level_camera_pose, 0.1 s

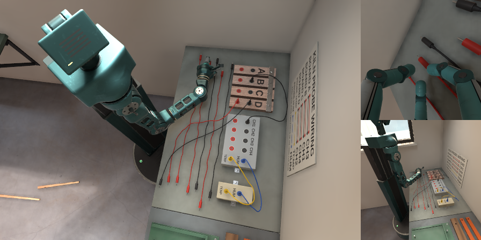R -13 1196 747, 15 65 75, -12 76 -64, 23, tips 0 -20 152, 18 10 153, -17 10 153. Base. Camera 1247, -13 93 34, 99 14 0
R497799437515565575488576436023t500500500i500500500m500500500 B500500500

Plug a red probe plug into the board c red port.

R497800437i499500500m501500500
